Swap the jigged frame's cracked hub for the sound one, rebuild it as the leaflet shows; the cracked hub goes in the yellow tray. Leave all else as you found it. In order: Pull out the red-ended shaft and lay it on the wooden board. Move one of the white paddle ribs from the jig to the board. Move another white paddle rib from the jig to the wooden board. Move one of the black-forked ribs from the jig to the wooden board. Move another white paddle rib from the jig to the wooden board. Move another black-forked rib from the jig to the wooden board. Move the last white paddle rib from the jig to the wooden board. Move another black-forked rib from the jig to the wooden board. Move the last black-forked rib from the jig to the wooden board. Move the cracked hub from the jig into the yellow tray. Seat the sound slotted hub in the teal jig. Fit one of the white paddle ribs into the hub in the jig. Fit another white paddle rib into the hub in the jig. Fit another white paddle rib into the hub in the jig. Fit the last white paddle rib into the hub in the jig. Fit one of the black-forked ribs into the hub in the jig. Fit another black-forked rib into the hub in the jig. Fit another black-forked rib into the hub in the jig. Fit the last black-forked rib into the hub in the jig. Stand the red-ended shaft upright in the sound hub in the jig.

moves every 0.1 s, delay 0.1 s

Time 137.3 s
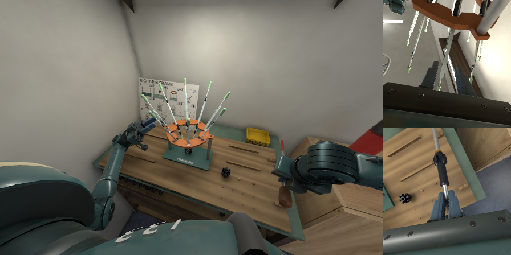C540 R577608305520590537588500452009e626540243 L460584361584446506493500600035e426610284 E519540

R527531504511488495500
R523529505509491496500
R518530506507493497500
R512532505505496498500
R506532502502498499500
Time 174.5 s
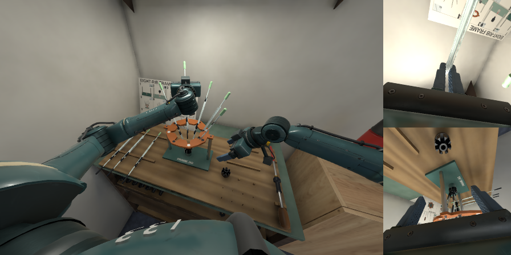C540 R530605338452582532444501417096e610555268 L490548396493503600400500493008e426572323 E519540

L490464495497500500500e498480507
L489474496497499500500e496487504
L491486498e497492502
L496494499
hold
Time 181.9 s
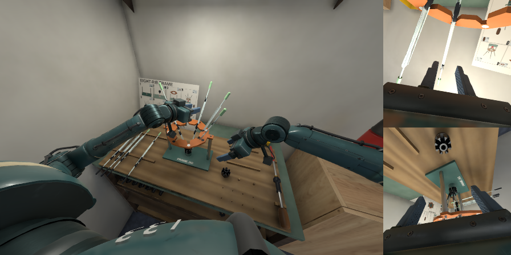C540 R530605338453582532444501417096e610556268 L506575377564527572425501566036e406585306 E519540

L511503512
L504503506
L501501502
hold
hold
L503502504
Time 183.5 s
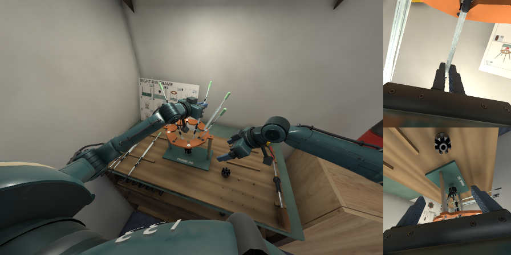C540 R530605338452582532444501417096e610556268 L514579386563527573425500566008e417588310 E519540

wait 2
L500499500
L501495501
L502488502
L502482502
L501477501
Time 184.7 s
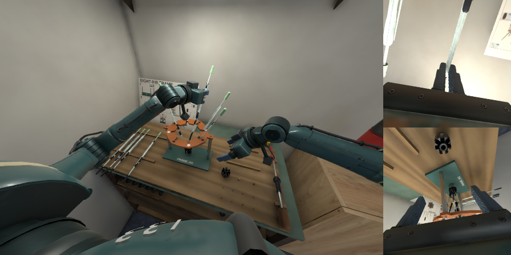C540 R530606338452582532444501417096e610555268 L514558386563526573424500565008e419577319 E519540

L489463496498495502500
L488475497498495501500
L491486499498496501500
L495494500
hold
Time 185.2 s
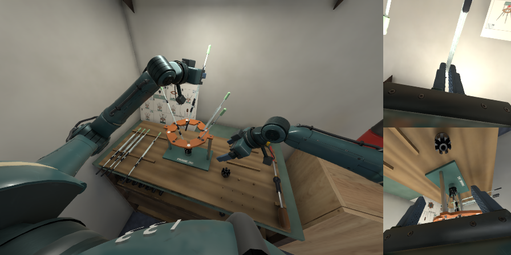C540 R530606338452582532444501417096e610556268 L509544385557530577420500560008e420570322 E519540

hold
L496496500500498500500
L490493499499496501500
L479491498497491503500
L467492497494487504500
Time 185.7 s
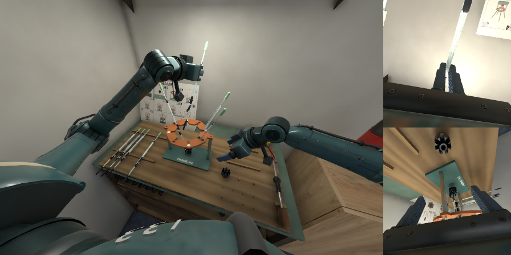C540 R530606338452582532444501417096e610556268 L504541385551533580416500554008e419568323 E519540

L455497495492484504500
L445504493491482504500
L442512491491484503500
L444518489491486503500
L446523488492488502500
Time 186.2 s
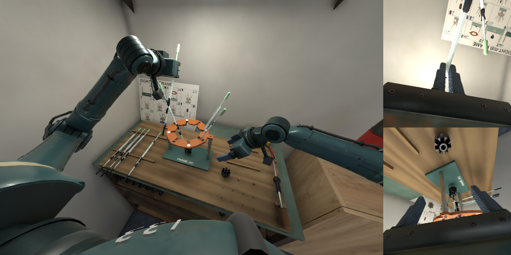C540 R530606338452582532444501417096e610556268 L472545380522549584403500525008e406565318 E519540

L447527488492490502500e457497470
L451533491491492502500
L455538495489494502500
L462544501487497502500
L467549505485500502500
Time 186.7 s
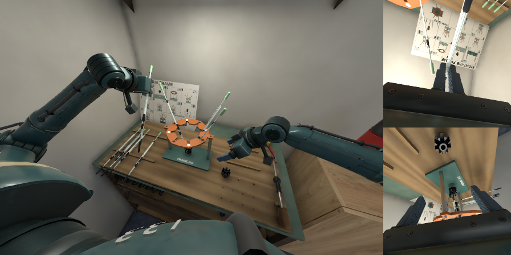C540 R530605338452582532444501417096e610556268 L450563377511564576401500514008e386562301 E519540

L473553507484502503500
L479554509483502503500
L484556509483504503500
L488557508483505503500
L490557507484505504500
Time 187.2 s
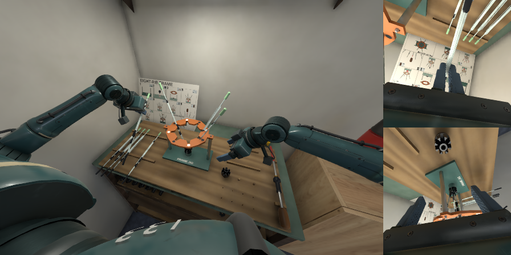C540 R530605338453582532444501417096e610556268 L438596381511586549402500521008e385564298 E519540

L492557505484505504500
L492556502485505504500
L492553500486505504500
L493547499489504504500
L495541498491503503500
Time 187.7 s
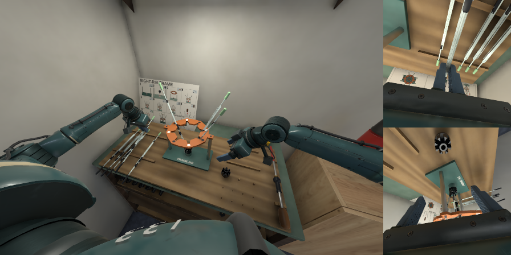C540 R530605338453582532444501417096e610555268 L434624382508597525405500530008e393573302 E519540

L496538498493502503500
L496536499495501502500
L498531500
L499526499
L500518500
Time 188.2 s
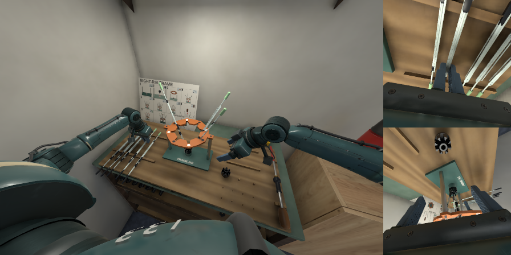C540 R530605338453582532444501417096e610555268 L433641381506598518405500531008e398579303 E519540

L500511501500500500500
L500505500
hold
hold
L500501501501500500514
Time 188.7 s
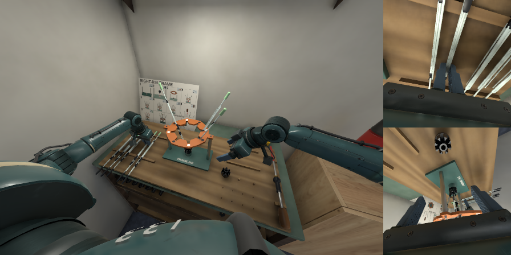C540 R530605338452582532444501417096e610556268 L433643381506598517405500532008e399580304 E519540

L500500502
hold
hold
hold
L500499500
L500494499
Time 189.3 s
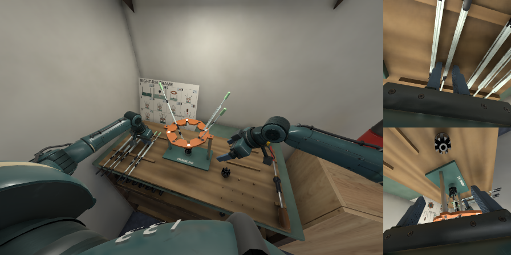C540 R530605338452582532444501417096e610556268 L433643381506598518405500532022e399580304 E519540

L500487497
L501477494501502499500
L503468490503504499500
L508464486507507498500e476481487
L513463482510511495500
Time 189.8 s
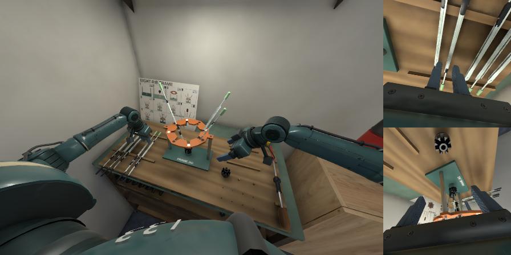C540 R530605338452582532444501417096e610556268 L435630377509597523407499537022e391575300 E519540

L518459478513515493500
L524455474516519491500
L531454473517520489500
L536455473517521486514
L541457475517521484500
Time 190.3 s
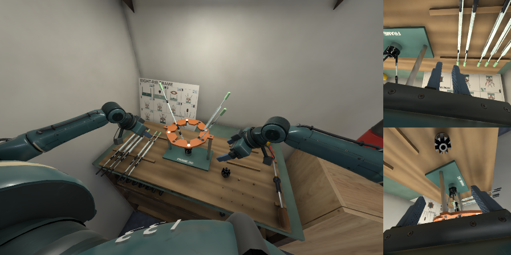C540 R530606338452582532444501417096e610556268 L447608366533585541422499563023e376554287 E519540

L545458476517521482500
L549460477515520480500
L551461479514520479500
L552464482513520479500
L553466488511520479500
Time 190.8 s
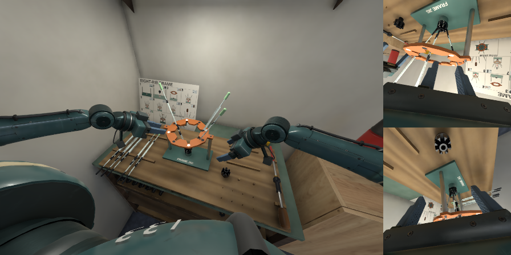C540 R530606338452582532444501417096e610556268 L472587353573554541451500587036e373545285 E519540

L553473498508520481500e524576520
L552479508506519484500e540574530
L549488519504517490500
L544497528501514496500
L540502528500510498500
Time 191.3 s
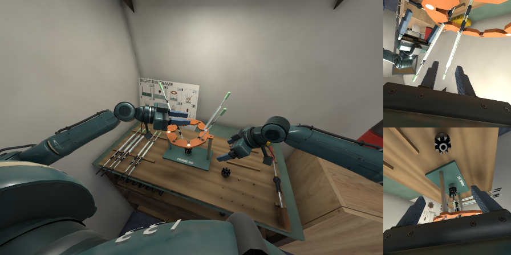C540 R530605338453582532444501417096e610556268 L500576356595527516484499599036e396579302 E519540

L534504523500507499500
L525505514
L517505506500501501500
L508504502
L503502500500499500500
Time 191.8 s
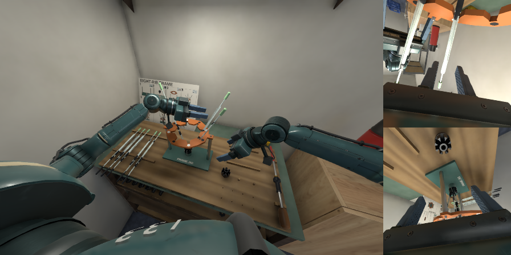C540 R530606338453582532444501417096e610556268 L515577364596526506494500600036e410583310 E519540

L500500500
hold
hold
hold
L505502500
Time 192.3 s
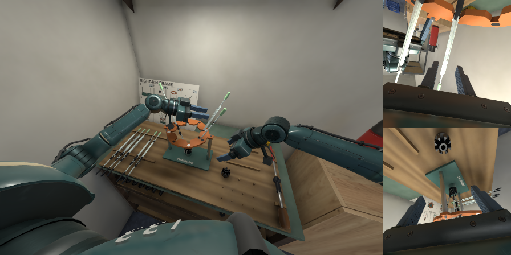C540 R530606338452582532444501417096e610556268 L515578364596526507493500600036e410583310 E519540

L510503500
L515504500
L518505500
L515504500
L509503501500500500464
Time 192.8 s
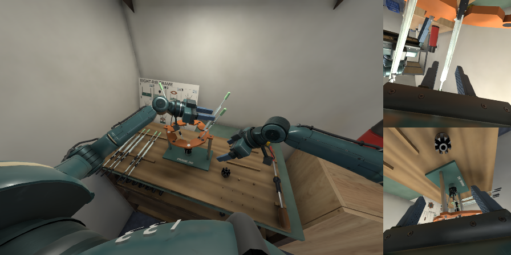C540 R530606338452582532444501417096e610556268 L523580364596526507493500600036e415585312 E519540

L504502500
hold
L501500500
hold
hold
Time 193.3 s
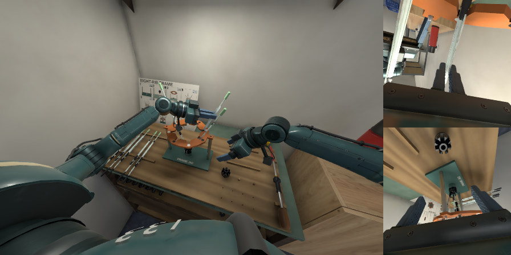C540 R530605338452582532444501417096e610556268 L524580364596526507493500600008e417585312 E519540

hold
hold
L500499500
L501494500
L502488500
L502481500
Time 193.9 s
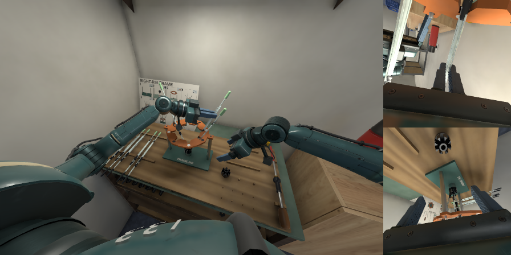C540 R530606338452582532444501417096e610556268 L524578364596526507493500600008e417584313 E519540

L502477500e500487509
L501473500
L499469500
L497461499
L496455499
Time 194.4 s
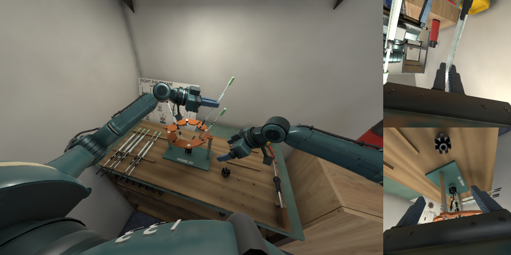C540 R530606338452582532444501417096e610556268 L524561364596526507493500600008e417576318 E519540

L492456500500497502500
L488463502499494503500
L488474503499493502500
L491486502500495501500
L496494501
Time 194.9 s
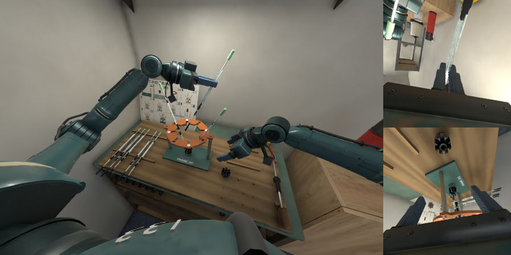C540 R530606338452582532444501417096e610556268 L519545365594529515484500599008e414567321 E519540

L499498501500499500500
hold
hold
L496497501500498501500
L491494502499495503500
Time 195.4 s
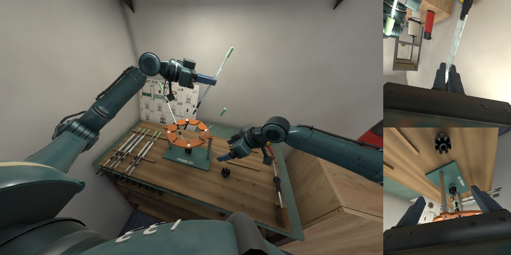C540 R530606338452582532444501417096e610556268 L517543366593531518481500598008e413566321 E519540

L481490505499490505500
L471489509498484506500
L458493513497478507500e469478488
L448499514496475508500
L442504512496474507500
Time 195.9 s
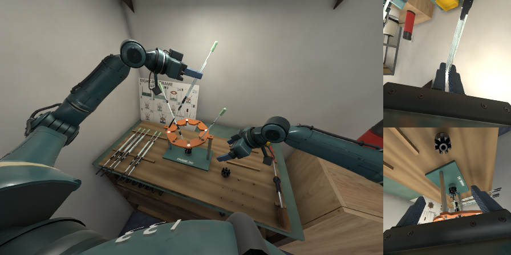C540 R530606338452582532444501417096e610556268 L499540371579542544451500587008e400556316 E519540

L440509509496474505500
L440514505496475504500
L441518503496477504500
L443522502496478504500
L445527502494480504500
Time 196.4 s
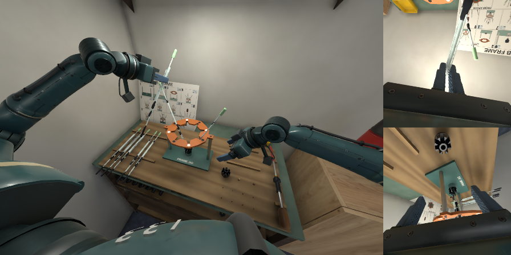C540 R530605338452582532444501417096e610556268 L467548374548551571417500556008e381549299 E519540

L449533504492483504500
L454539506489486505500
L460545509487489506500
L466549511486491506500
L472552511485494506500
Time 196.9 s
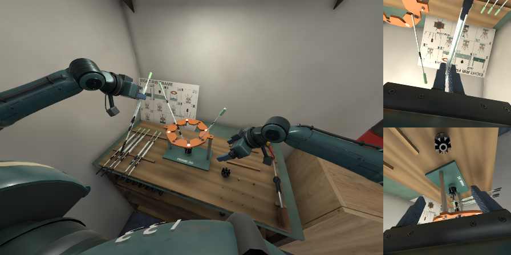C540 R530605338452582532444501417096e610556268 L441573379523571566406500533008e376545289 E519540

L477555510484497506500
L481556509483498506500
L484557508483499506500
L486557506484500506500e514517518
L487557504485500505500e514517516
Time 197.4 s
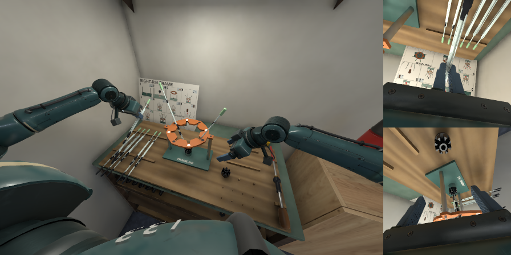C540 R530605338453582532444501417096e610555268 L432603382513590541405499532008e381554297 E519540

L487554502486500505500
L487551500487500505500
L489544500490500504500
L491539499492500503500
L493537499493500502500
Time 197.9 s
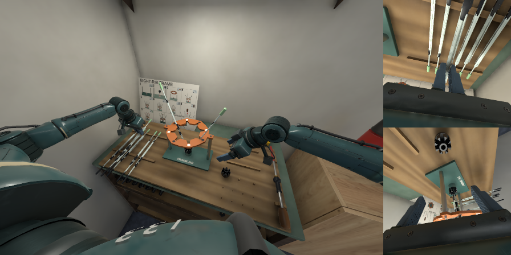C540 R530605338453582532444501417096e610555268 L426627382507597522405500532008e389563303 E519540

L495536499495500502500
L497531499
L499524500
L500516500500500500500
L500511500
